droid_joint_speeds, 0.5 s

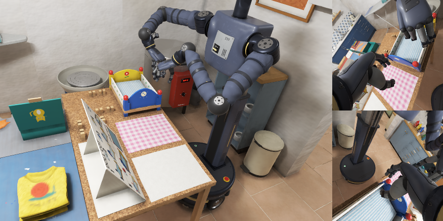R joints 67 77 -81 121 116 -73 -81, 329 -258 234, 0 0 -100, -45 89 0, 48, tips 15 15 124, 23 78 125, 7 78 125, -10 40 66, -21 39 60. L joints 54 11 -69 121 34 -92 45, 395 -92 265, 1 0 -100, -73 68 -1, 48, tips 15 -15 124, 24 -78 125, 6 -79 126, -10 -40 66, -21 -39 60. Torso joints 793. Base. Camera 1004 829 859, -47 -66 -58, -85 51 11

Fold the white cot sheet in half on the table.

[0.00, 0.00, 0.00, 0.00, 0.00, 0.00, -0.01, 0.49, 0.000, 0.000, 0.000, 0.000, 0.000, 0.000, 0.000, 0.000, 0.000, 0.000, 0.000, 0.000, 0.000, 0.000, 0.000, 0.00, 0.00, 0.00, 0.00, 0.00, 0.00, 0.00, 0.50, 0.000, 0.000, 0.000, 0.000, 0.000, 0.000, 0.000, 0.000, 0.000, 0.000, 0.000, 0.000, 0.000, 0.000, 0.000, 0.000, 0.000, 0.000, 0.437]
